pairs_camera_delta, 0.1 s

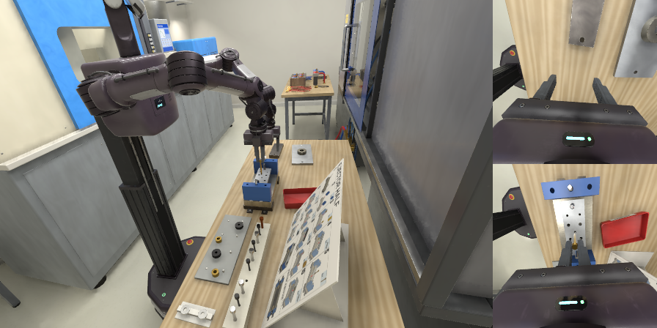R 58 -21 949, 10 87 49, 97 4 -26, 10. L 124 -80 1214, 11 87 49, 96 3 -26, 72. Base. Camera 624, -10 -87 -49

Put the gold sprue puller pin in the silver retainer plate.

R: position x=+0 y=+2 z=+1 grip=-10 | L: position x=+0 y=+0 z=+0 rotation rx=+0.1 ry=+0.0 rz=+0.0 | base forward=+0 left=+0 turn_left=+0.0
